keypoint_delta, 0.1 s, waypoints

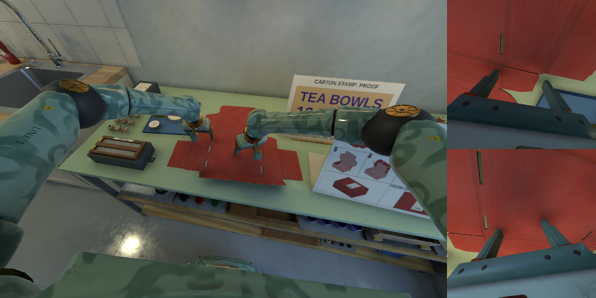R 99 523 408, -7 97 22, -95 0 -32, 80. L -103 520 490, 10 96 24, -99 6 14, 91. Base. Head 6 52. Camera 540, 0 78 62, 100 0 0

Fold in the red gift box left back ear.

R500511499500501497500501497 L500506500500499502500499500 B500499500 E499500
